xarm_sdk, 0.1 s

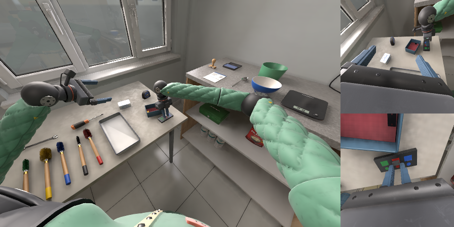R 714 139 33, -14 -16 -98, 76 -65 0, 17. L 568 430 297, 85 -32 -42, -50 -76 -42, 110. Camera 142 19 605, 72 11 -69, 16 -99 0
right.set_servo_cartesian([713.7, 138.7, 33.2, 180.0, 12.1, 49.3])
right.set_gripper_position(134)
left.set_servo_cartesian([568.1, 429.6, 297.4, -134.7, -53.7, -72.3])
left.set_gripper_position(850)

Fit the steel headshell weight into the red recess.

right.set_servo_cartesian([712.8, 138.0, 31.6, 179.9, 12.1, 49.2])
right.set_gripper_position(97)
left.set_servo_cartesian([567.9, 429.6, 297.5, -134.6, -53.6, -72.4])
